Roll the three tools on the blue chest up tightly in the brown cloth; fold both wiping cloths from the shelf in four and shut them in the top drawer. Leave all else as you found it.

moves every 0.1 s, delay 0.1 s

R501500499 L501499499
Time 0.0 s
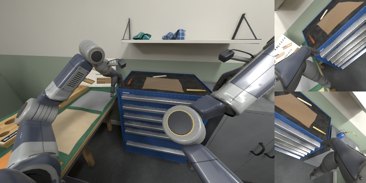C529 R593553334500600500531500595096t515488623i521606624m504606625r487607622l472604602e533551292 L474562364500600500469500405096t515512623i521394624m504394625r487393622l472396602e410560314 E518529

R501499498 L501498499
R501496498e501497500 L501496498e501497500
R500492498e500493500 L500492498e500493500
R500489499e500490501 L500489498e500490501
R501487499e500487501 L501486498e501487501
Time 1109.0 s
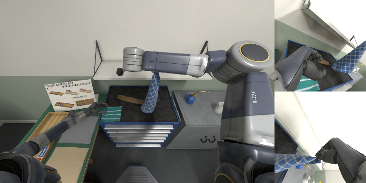C546 R525572358558579521500474597000t513546625i523549625m503552628r487547622l472549609e573534308 L442645346597526504500518402030t515476624i521431625m504431626r487430622l473429609e386600253 E500546

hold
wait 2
R501500498500499499500
R500500498501498497500
R500499499501498496500
R500499499501498496500
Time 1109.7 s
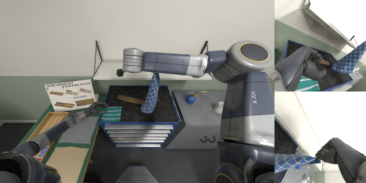C546 R525572358560577523498473596000t512546625i523549625m503552628r487547622l472549609e572534309 L442645346597526504500518402030t515476624i521431625m504431626r487430622l473429609e386600253 E500546

R500500498502497495500
R499500498502496493500
R499499499502495491500
R499500498502495491500e495506504
R498500498502495491500
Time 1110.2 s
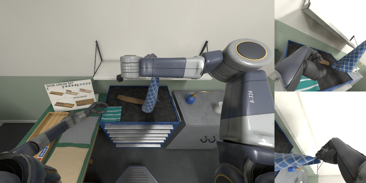C546 R524572359567568530487471595000t512546625i523549625m503552628r487547622l472549609e570534309 L442645346597526504500518402030t515476624i521431625m504431626r487430622l473429609e386600253 E500546

R498500499502495491500
R499500499503495490500
R499500498503494490500
R498500498502494490500
R499500498502495490500
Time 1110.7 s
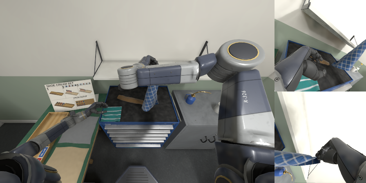C546 R523572359575553540472471591000t512546625i523549625m503552628r487547622l472549609e568533309 L442646346597526504500518402030t515476624i521431625m504431626r487430622l473429609e386600253 E500546

R499501498502495491500
R499500498503495491500
R499500498503495490500
R499500499502495490500
R499500499502494491500e499501500
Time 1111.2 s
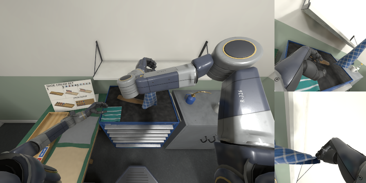C546 R521572359579536549458474587000t512546625i523549625m503552627r487547622l472549609e565532309 L442646346597526504500518402030t515476624i521431625m504431626r487430622l473429609e386600253 E500546

R499501498502494491500e501507502
R500501498502495490500
R500500499502495490500
R500500499503495490500
R500500498503495491500
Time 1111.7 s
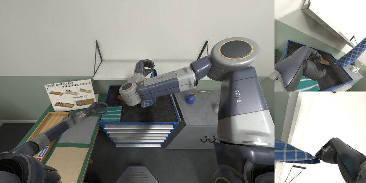C546 R520571359579519559444480581000t512546625i523549625m503552627r487547622l472549609e565532309 L442645346597526504500518402030t515476624i521431625m504431626r487430622l473429609e386600253 E500546

R499500498502494491500
R499500499502495490500
R500500499502495490500e501502501
R500501498502494490500e505507502
R501501499502495491500
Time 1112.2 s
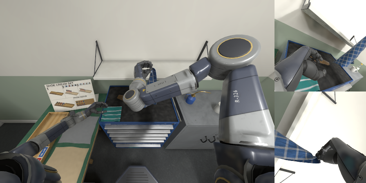C546 R519571360574501567433488573000t512546625i523549625m503552627r487547622l472549609e566532310 L442646346597526504500518402030t515476624i521431625m504431626r487430622l473429609e386600253 E500546

R501500499502495491500e505505501
R500499498503495491500e508509503
R500500498502496493500
R500501499501497494500
R500500499501497495500
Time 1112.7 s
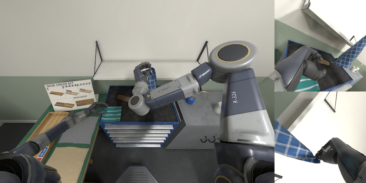C546 R518571360567487573426497567000t512545625i522549625m503552627r487547622l472549609e568534310 L442646346597526504500518402030t515476624i521431625m504431626r487430622l473429609e386600253 E500546

R501499499501497496500e505504500
hold
R502500499501499499500e505509502
hold
hold
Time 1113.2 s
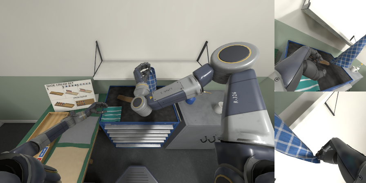C546 R518571360563482575423500564000t512545625i522549625m504552627r487547622l472549609e570537310 L442646346597526504500518402030t515476624i521431625m504431626r487430622l473429609e386600253 E500546

R501499498
hold
hold
hold
hold
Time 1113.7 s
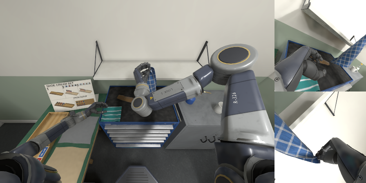C546 R518571360563482575423500564000t512545625i522549625m504552627r487547622l472549609e570537310 L442646346597526504500518402030t515476624i521431625m504431626r487430622l473429609e386600253 E500546

hold
hold
hold
hold
hold
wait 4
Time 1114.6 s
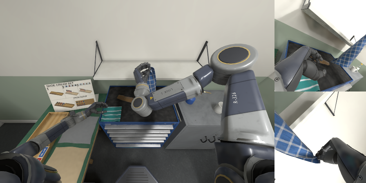C546 R518571360563482575423500564000t512545625i522549625m504552627r487547622l472549609e570537310 L442646346597526504500518402030t515476624i521431625m504431626r487430622l473429609e386600253 E500546

hold
hold
hold
hold
hold
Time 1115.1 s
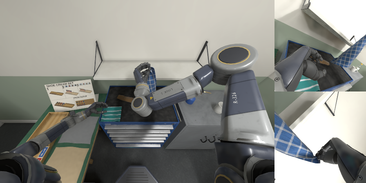C546 R518571360563482575423500564000t512545625i522549625m503552627r487547622l472549609e570537310 L442646346597526504500518402030t515476624i521431625m504431626r487430622l473429609e386600253 E500546

hold
hold
hold
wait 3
R501499498500500501500
R501498498499500503500
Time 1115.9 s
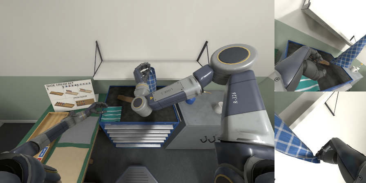C546 R518571360563482575423500564000t512545625i522549625m504552627r487547622l472549609e570537310 L442646346597526504500518402030t515476624i521431625m504431626r487430622l473429609e386600253 E500546

R501497498498501504500
R501497498498501505500
R501496497498500506500
R501496497498500508500
R501495497497500509500
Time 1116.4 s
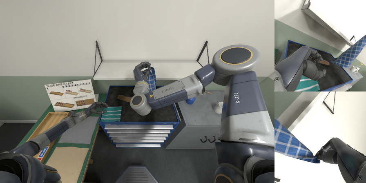C546 R517570360565492575424495565000t512545625i522549625m504552627r487547622l472549609e572537310 L442646346597526504500518402030t515476624i521431625m504431626r487430622l473429609e386600253 E500546

R501494497497500509500
R501493497497501510500
R501494497496501511500
R501494497496500511500e507501498
R501494497497500510500e506499498
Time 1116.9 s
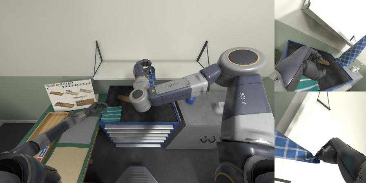C546 R517568359566510575427485566000t512545625i522549625m504551627r487547622l472549609e576538309 L442646346597526504500518402030t515476624i521431625m504431626r487430622l473429609e386600253 E500546

R501494497497501510500e506502499
R501494497496501511500e507504499
R501494498496500511500e508503498
R501494498497500510500
R502494497497501510500
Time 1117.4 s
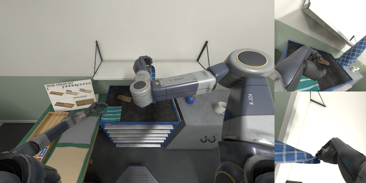C546 R517565358562528573431475568000t512545625i522549625m504551627r487547622l472549609e579539308 L442645346597526504500518402030t515476624i521431625m504431626r487430622l473429609e386600253 E500546

R502495497496501511500
R502495497496500511500
R502494497497500510500
R501494497497500510500
R501494497496501511500
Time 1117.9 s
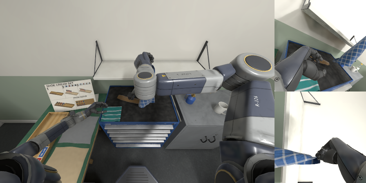C546 R517563357555545570438467571000t512545625i522549625m504551627r487547622l472549609e583543308 L442645346597526504500518402030t515476624i521431625m504431626r487430622l473429609e386600253 E500546

R502495497496501511500
R502495498496500510500e507504498
R501494498497500510500
R502494497497501511500
R502495497496501511500
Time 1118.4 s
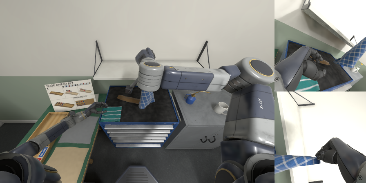C546 R516561356545561566446460574000t512545625i522549625m504551627r487547622l472549609e586546307 L442646346597526504500518402030t515476624i521431625m504431626r487430622l473429609e386600253 E500546

R502495497496500510500
R502495497496500510500
R502494497497501510500
R502494497497501511500
R502495498496500511500e506506498
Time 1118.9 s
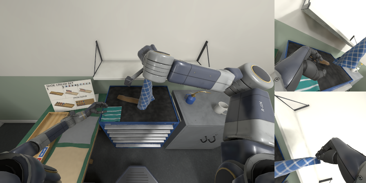C546 R516559355532573560455456578000t513545625i522549625m504551627r487547622l472549609e588550307 L442646346597526504500518402030t515476624i521431625m504431626r487430622l473429609e386600253 E500546

R502496498496500511500
R502495497497501510500
R502495497496501510500
R502495498496500511500
R502495498497500511500
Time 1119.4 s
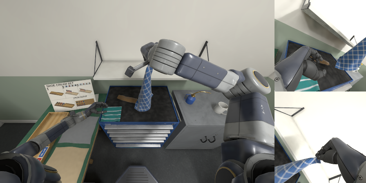C546 R516557355517583554465454582000t513545625i522549625m504551627r487547622l472549609e591555307 L442646346597526504500518402030t515476624i521431625m504431626r487430622l473429609e386600253 E500546

R503495497497501510500
R503495497496501510500
R502495497496500510500
R502496497496500511500
R502496498497500510500e503508498
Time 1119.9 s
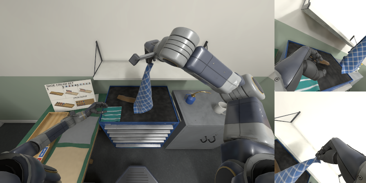C546 R516555354500588548475454585000t513545625i522549625m504551627r487547622l472549609e592560306 L442646346597526504500518402030t515476624i521431625m504431626r487430622l473429609e386600253 E500546

R502496498497500509500e503507499
R502496498497501508500e502505500
R502497498498501507500
R501498498498500506500
R501498498499500504500
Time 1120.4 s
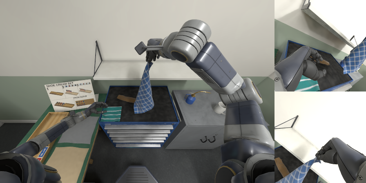C546 R516553353486589543483455588000t513545625i522549625m504551627r487547622l472549609e593563306 L442645346596526504500518402030t515476624i521431625m504431626r487430622l473429609e385600253 E500546

R501499498499500502500
R501499498
hold
hold
hold
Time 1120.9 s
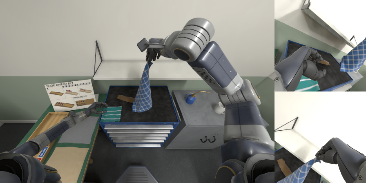C546 R515553353483589541484456588000t513545625i522549625m504551627r487547622l472549609e593563306 L442645346597526504500518402030t515476624i521431625m504431626r487430622l473429609e385600253 E500546

hold
hold
hold
R502499498500500501500
hold
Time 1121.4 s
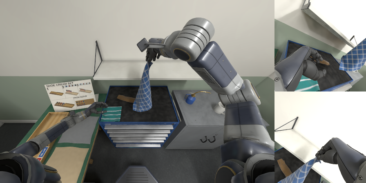C546 R515553353483589541484456588000t513545625i522549625m504551627r487547622l472549609e593564305 L442645346597526504500518402030t515476624i521431625m504431626r487430622l473429609e385600253 E500546

R501499498500500501500
hold
hold
hold
hold
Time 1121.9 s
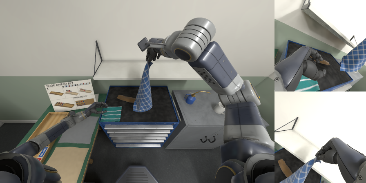C546 R515552353482589541484456588000t513545625i522549625m504551627r487547622l472549609e593564305 L442645346597526504500518402030t515476624i521431625m504431626r487430622l473429609e385600253 E500546

hold
hold
hold
hold
hold
